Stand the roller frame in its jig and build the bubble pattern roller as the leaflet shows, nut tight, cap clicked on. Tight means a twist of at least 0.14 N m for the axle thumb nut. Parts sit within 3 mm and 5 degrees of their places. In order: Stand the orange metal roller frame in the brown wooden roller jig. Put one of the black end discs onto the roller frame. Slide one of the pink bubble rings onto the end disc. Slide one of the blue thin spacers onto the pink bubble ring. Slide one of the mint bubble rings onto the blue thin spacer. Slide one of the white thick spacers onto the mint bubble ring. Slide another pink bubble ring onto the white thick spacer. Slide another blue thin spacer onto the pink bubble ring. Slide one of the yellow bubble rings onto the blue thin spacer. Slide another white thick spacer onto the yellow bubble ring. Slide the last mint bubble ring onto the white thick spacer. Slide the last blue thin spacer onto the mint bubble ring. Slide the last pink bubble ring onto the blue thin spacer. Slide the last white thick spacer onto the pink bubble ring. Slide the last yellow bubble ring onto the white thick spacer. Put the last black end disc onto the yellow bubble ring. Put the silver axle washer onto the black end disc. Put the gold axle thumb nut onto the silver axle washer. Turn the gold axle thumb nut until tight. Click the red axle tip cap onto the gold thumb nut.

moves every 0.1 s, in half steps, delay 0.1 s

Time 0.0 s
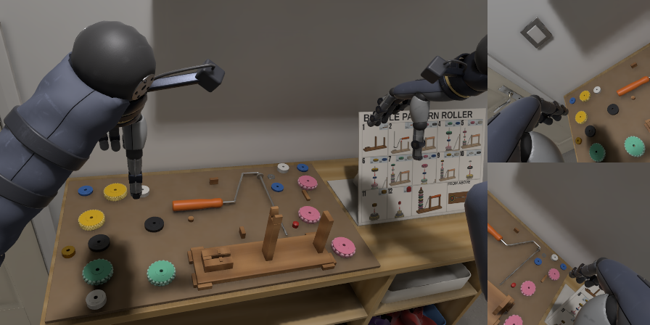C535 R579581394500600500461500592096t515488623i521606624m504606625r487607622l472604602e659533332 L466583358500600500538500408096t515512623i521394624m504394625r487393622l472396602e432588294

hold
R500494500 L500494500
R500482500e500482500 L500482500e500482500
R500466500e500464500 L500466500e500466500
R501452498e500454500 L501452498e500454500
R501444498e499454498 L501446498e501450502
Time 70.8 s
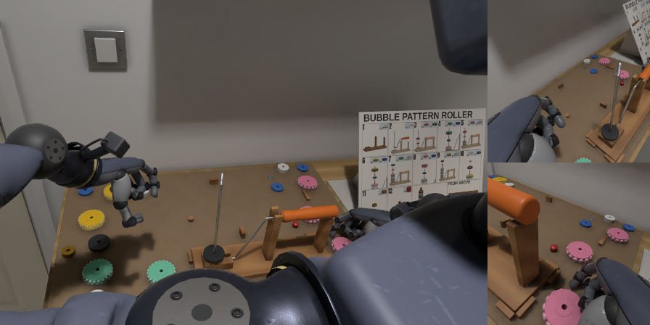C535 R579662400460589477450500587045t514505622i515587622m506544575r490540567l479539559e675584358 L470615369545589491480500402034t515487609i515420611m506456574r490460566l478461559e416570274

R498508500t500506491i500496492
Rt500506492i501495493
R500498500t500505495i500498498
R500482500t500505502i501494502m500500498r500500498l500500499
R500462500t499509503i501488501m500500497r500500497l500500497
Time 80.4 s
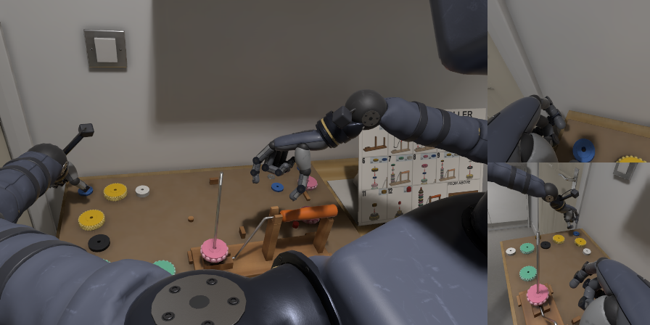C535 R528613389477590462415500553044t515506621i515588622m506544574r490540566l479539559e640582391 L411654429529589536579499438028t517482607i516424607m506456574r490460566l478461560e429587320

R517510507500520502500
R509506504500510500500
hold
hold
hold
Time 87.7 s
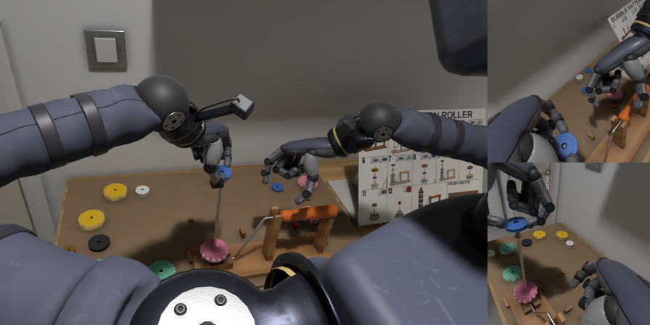C535 R531615390470589466424500566044t515506621i515588622m506544574r490540566l479539559e645583388 L502602379532594495483501402017t517475607i517432608m506455565r490457558l478458552e420563306

L498522498
L500520498
L500516498
L500510500
Li501504498m500501500
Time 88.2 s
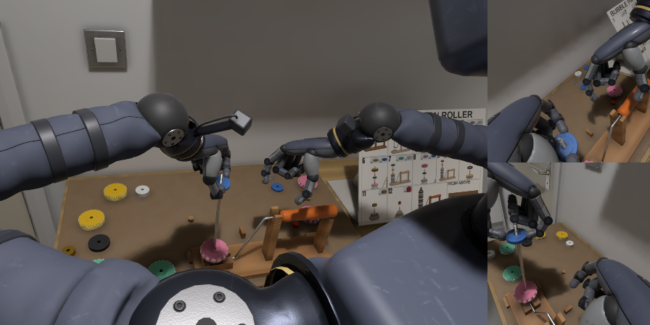C535 R531615390470589466424500566044t515506621i515588622m506544574r490540566l479539559e645583388 L502607379532594495482501402017t518475607i517432608m506455565r490457558l478458552e420565305

Lr500501500
hold
L500502500
L500516500493500503500e502496509
L500536502487500504500e505500517
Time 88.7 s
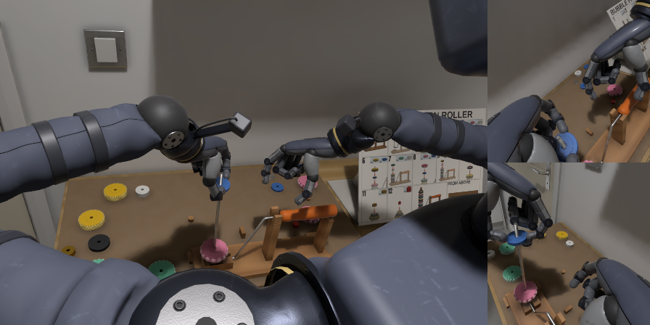C535 R531615390470589466424500566044t515506621i515588622m506544574r490540566l479539559e645583388 L502608379532595495483501402017t518475607i517432608m506456565r490458558l478458552e420565305

L499558504483502503500e507512524
L499574504481502502500e511524527
L500582502m500500501r500500501l501501501e510530520
L500582500496500501500
L500582498
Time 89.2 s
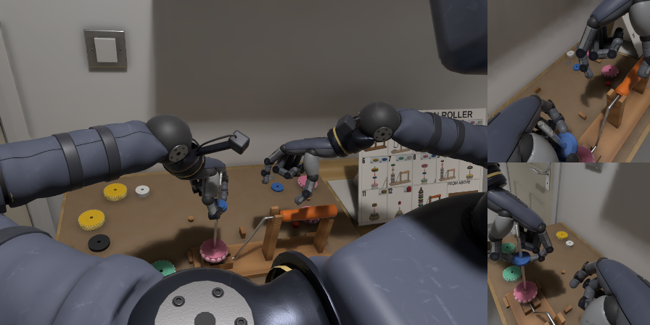C535 R531615390470589466424500566044t515506621i515588622m506544574r490540566l479539559e645583388 L502623379530594482482487403016t518475607i518432608m506456565r490458558l478459552e422569311

L500582498
L498582500
L498578500
L500558500e504522503
L500532500
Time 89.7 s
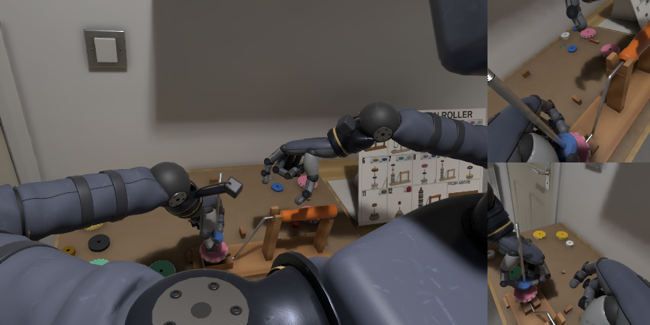C535 R531615390470589466424500566044t515506621i515588622m506544574r490540566l479539559e645583388 L502645379530594481482486403016t518475607i518432607m506456566r490458559l479459553e423580312

L500512502r500500499
hold
hold
Lr499500500
Lt499499499i500502500
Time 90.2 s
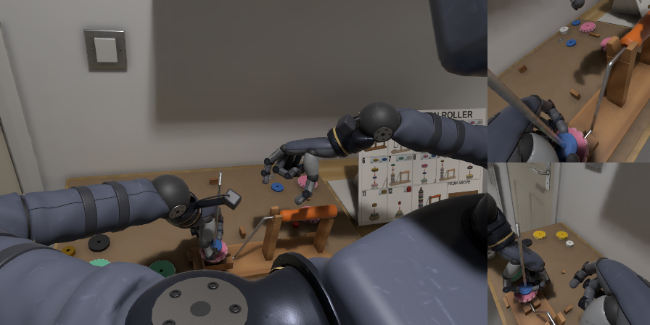C535 R531615390470589466424500566044t515506621i515588622m506544574r490540566l479539559e645583388 L502650379530594482482487403016t518475607i518432607m506456566r490458558l479459553e424581313

Lt500500499i500501500r500500501
Lt500501500i500499500r501500500
Lt500502500i500498500
Lt500503500i500497499
Lt499505500i499496500
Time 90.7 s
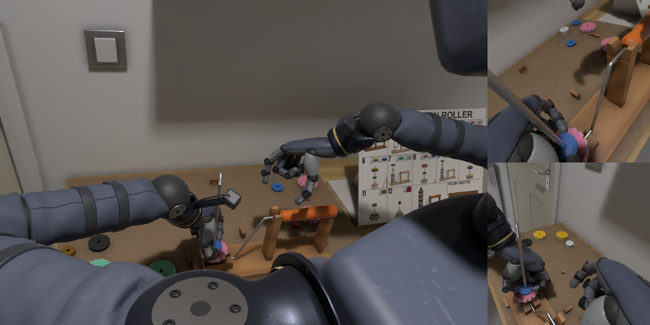C535 R531615390470589466424500566044t515506621i515588622m506544574r490540566l479539559e645583388 L502650379530594482482487403019t518477607i517431608m506456566r491458558l479459553e424581313

Lt498510504i498488504m500501504r499500502l500501502
Lt498513512i498482516m500500506l501502503
Lt499513515m500500506r500503504l501502503
Lt499508510i499486511m500500504r500502504l501501503
L499518496i499487504m500500503l500500502
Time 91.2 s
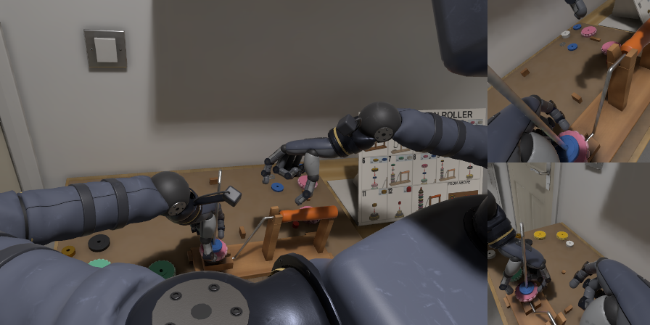C535 R532615390470589466424500566044t515506621i515588622m506544574r490540566l479539559e645583388 L502649379530594482482488402043t516494620i515415622m506456572r490460562l479462556e424580312

Li500498501r500500502
R500498500 Li500502499r500500502l500500501
Ll500500501
L498496500
L489490502t499500500r500499501l500499501
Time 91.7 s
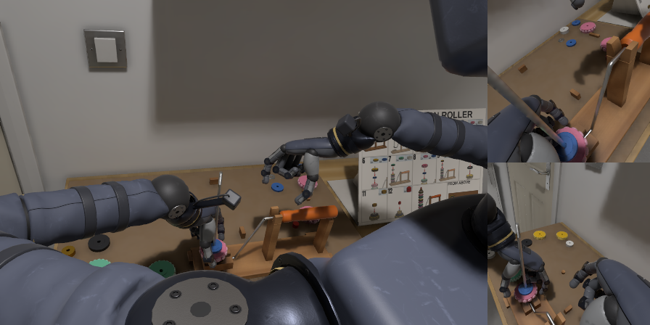C535 R531615390470589466424500566044t515506621i515588622m506544574r490540566l479539559e645583388 L502650379530594482482487403046t515495622i515411623m506456574r490461565l479462559e424581312

L475482505t500501500
L454466507
L433458507502502498500
L417474498504508493500
L408500490505514487500
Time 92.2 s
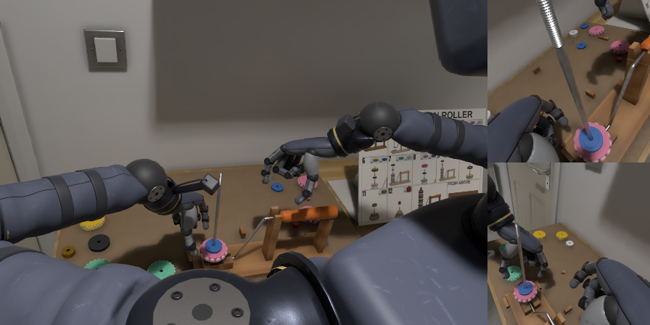C535 R531615390470589466424500566044t515506621i515588622m506544574r490540566l479539559e645583388 L490642380530594482480488403047t515495622i515411623m506456574r490460566l479461560e421577307

L408524482507520483500
L415538477510524482500
L433536480509520484500
L454524487507514487500
L477512493
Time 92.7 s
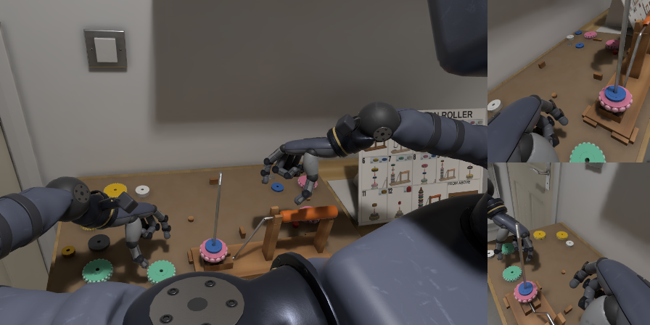C535 R531615390470589466424500566044t515506621i515588622m506544574r490540566l479539559e645583388 L469649376541590483464499407047t515496622i515411623m506456574r490460566l479461560e418579291

hold
hold
hold
L511520496
L520540492
L525550489500502500500
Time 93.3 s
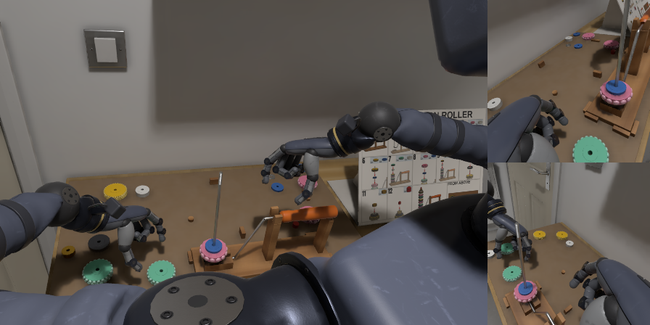C535 R531615390470589466424500566044t515506621i515588622m506544574r490540566l479539559e645583388 L468651375542589483462500408047t515496622i515411623m506456574r490460566l479461560e418581290

L522546490e504512511
L518536491
L511522496
L505512497
hold
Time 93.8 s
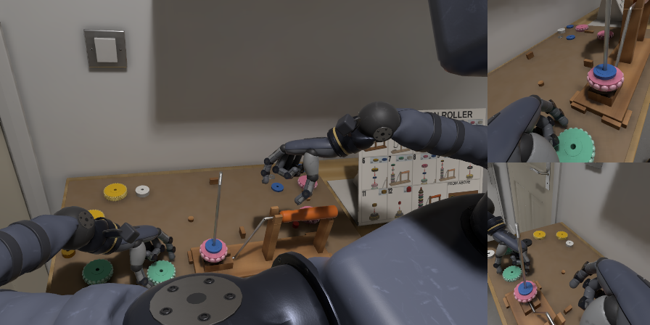C535 R531615390470589466424500566044t515506621i515588622m506544574r490540566l479539559e645583388 L473662373542589482461500408047t515496622i515411623m506456574r490460566l479461560e419585292

hold
hold
L505508497t500496495i500505492
L509514496t500495493
L507514495t500494492i500504492
Lt499494492i500504493
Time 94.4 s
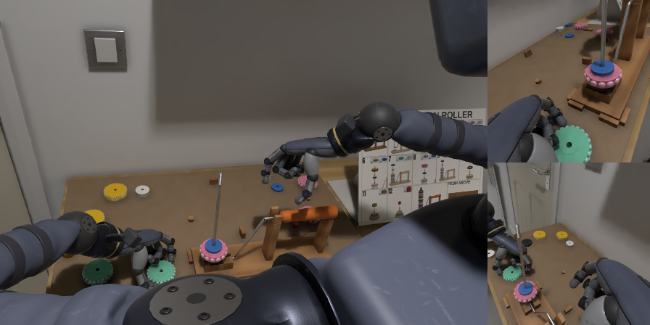C535 R531615390470589466424500566044t515506621i515588622m506544574r490540566l479539559e645583388 L474664372542589482461500408041t516492617i515417616m506456574r490460566l479461560e419586293

Lt500494492i501505493
L502496502t500497498i500501501
L500482500t500495502i501506502m500500499r500500499l500500499
L500462500t499490502i501513500m500500497r500500497l501500497
L502440500500498500500t500485500i502518497
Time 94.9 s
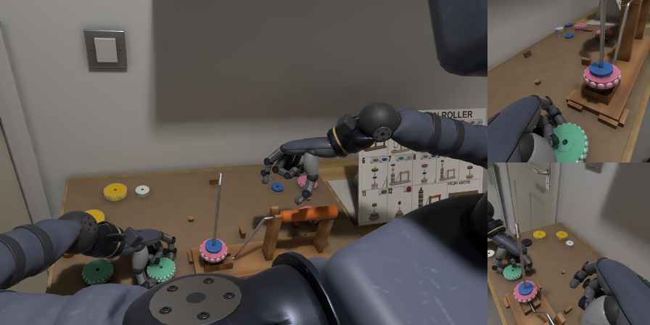C535 R531615390470589466424500566044t515506621i515588622m506544574r490540566l479539559e645583388 L475662372542589482461500408036t516488612i515418613m506456574r490460565l478461559e419586292

L505420505t501484498i502516497m500500497r500500497l501499497
L510408510500496500500t501484497i502515496m500500497r500500497l501500498
L514402513500492500500m500500497r500500497l500500498e493460493
L517398516500490500500t501484496m500500497r500500497l500500498e495458497
L519396518500490500500m500500497r500500497l500500498e497462504
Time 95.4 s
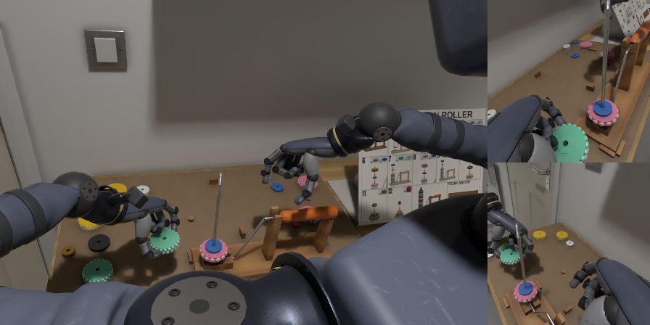C535 R531615390470589466424500566044t515506621i515588622m506544574r490540566l479539559e645583388 L477639374542589485466500406034t515487613i515420613m506456568r490460561l479460555e417577289

L521396518498490500500
L521398518500490500500m500500497r500499498l500499498
L521398518500490500500
L521396518500490500500
L525396517500490500500m500499498r499499499l500499499
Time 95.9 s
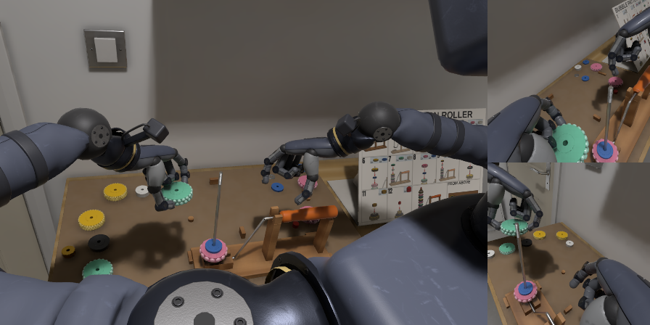C535 R531615390470589466424500566044t515506621i515588622m506544574r490540566l479539559e645583388 L482612379543589489475500403034t516487612i515420613m506456564r491459557l479459552e417568291

L527406516500490498500e505462524
L535440507
L539476498500498500500r500499499
L527496495
hold
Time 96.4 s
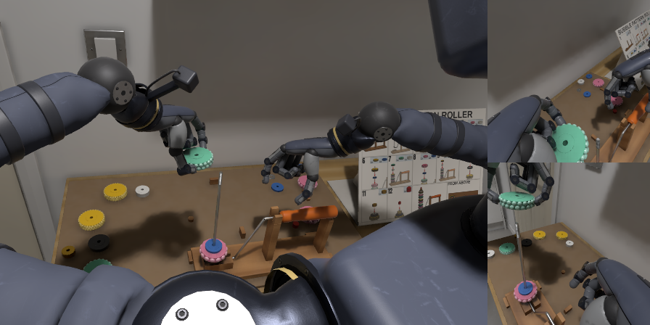C535 R532615390470589466424500566044t515506621i515588622m506544574r490540566l479539559e645583388 L491596382544589491480500402035t515487612i515420613m506455563r490458556l478458551e418561296

hold
hold
L517500495506500501500
L536500491511498504500
L543502488513498507500
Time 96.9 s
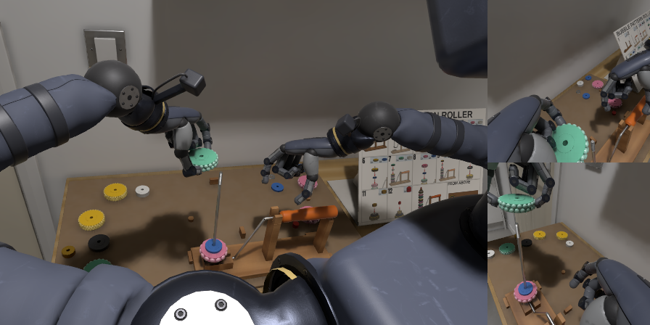C535 R531615390470589466424500566044t515506621i515588622m506544574r490540566l479539559e645583388 L493596381544590494481503402035t515487612i515420613m506455563r490458556l478458551e418561297

L539504489511500504500
L528506491507500504500
L517508495
L509506498500500500500
L504506499
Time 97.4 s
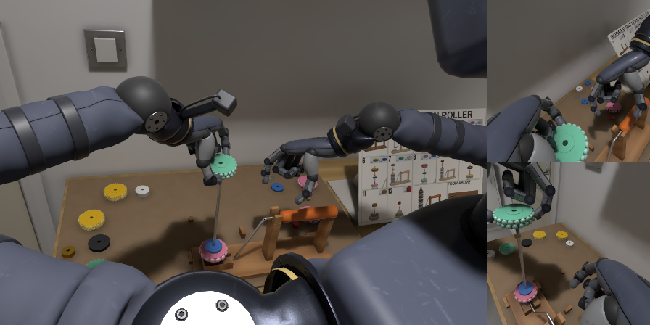C535 R531615390470589466424500566044t515506621i515588622m506544574r490540566l479539559e645583388 L501597379540591500481509402035t515487612i515420613m506455563r490458556l478458551e418560299

L500506500
L500508500
L500508500
L500508498
hold
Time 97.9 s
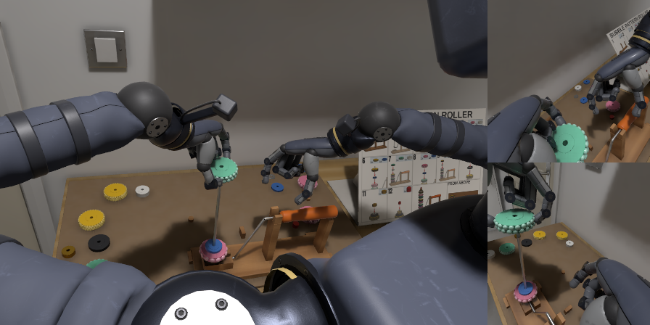C535 R531615390470589466424500566044t515506621i515588622m506544574r490540566l479539559e645583388 L501599379541591500481509402035t515487612i515420613m506455563r490458556l478458551e418561299

hold
L500500500
hold
L500502500
L500510500
L500518498
L500522498t502485498i503515495r500499500
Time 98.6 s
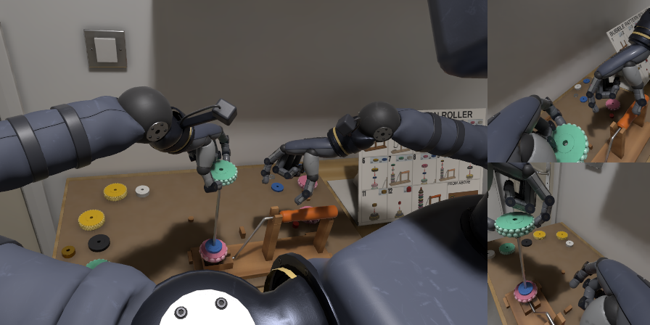C535 R531615390470589466424500566044t515506621i515588622m506544574r490540566l479539559e645583388 L501601379541591500481509402035t515487612i515420613m506455563r490458556l478458551e418562299

L498524498
L498522500
L500516500
L500508500
hold
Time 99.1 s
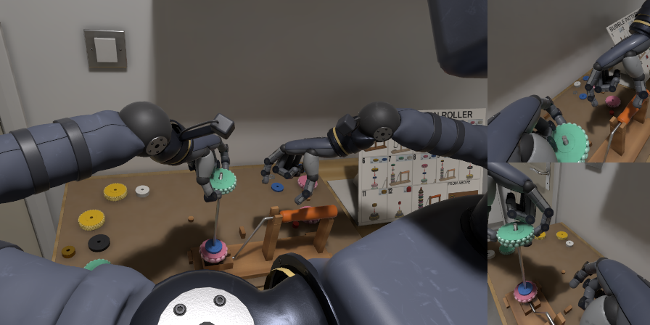C535 R531615390470589466424500566044t515506621i515588622m506544574r490540566l479539559e645583388 L501606379541591500481509402035t517487612i516420611m506455563r490457556l478458551e418564299

hold
L502502502491500502500
L501494504485500503500
L501490504
L502488502
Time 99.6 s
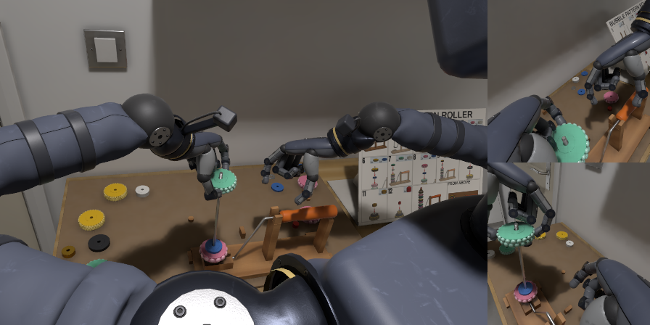C535 R531615390470589466424500566044t515506621i515588622m506544574r490540566l479539559e645583388 L501605379540592495481502402035t517487612i516420611m506455563r490457556l478458551e419563301

L500492498e504488503
L500496498
hold
hold
L500494502491500502500
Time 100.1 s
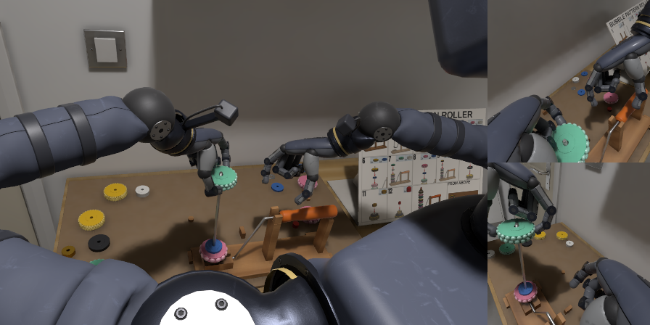C535 R531615390470589466424500566044t515506621i515588622m506544574r490540566l479539559e645583388 L501604379539592495481502402035t517487612i516420611m506455563r490457556l478458551e419561302

L499490504485500503500
L502500502489502502500
L502514502
L500520500
L500518500
